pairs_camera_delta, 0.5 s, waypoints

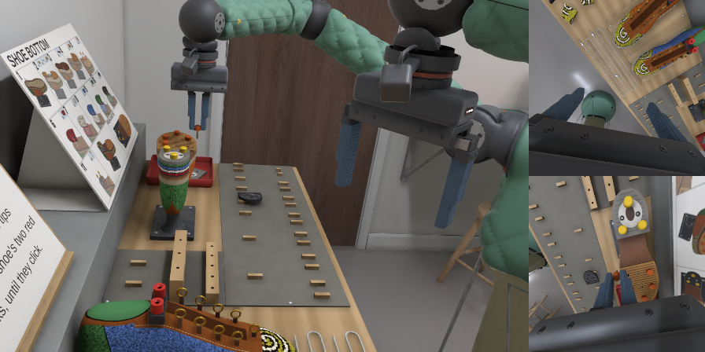R -140 -110 996, -9 92 39, -99 -4 -14, 13. L 137 19 511, -9 91 40, -73 -33 59, 110. Camera 524, 10 -91 -40

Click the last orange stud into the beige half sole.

R: position x=-26 y=+7 z=+33 rotation rx=+0.6 ry=+0.0 rz=+0.2 grip=-13 | L: position x=+0 y=+0 z=+0 rotation rx=+0.0 ry=+0.1 rz=+0.0
